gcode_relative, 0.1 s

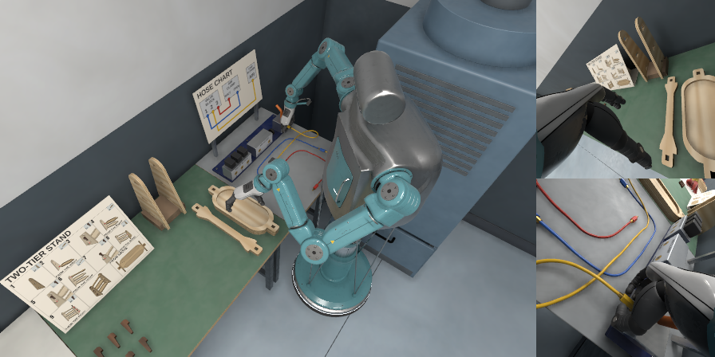R 193 -575 33, -18 -26 -95, 66 68 -31, 13, tips 18 28 106, 17 67 108, 6 44 76. L 469 62 286, 0 0 -100, -100 0 0, 96, tips 15 12 123, 21 -106 124, 4 -106 125. Base. Camera 475 750 1315, -8 -61 -79, -99 13 0

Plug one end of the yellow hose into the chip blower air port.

T1 G91 G1 X-1.6 Y2.2 Z5.3 A0.0 B0.0 C0.0 S12.8
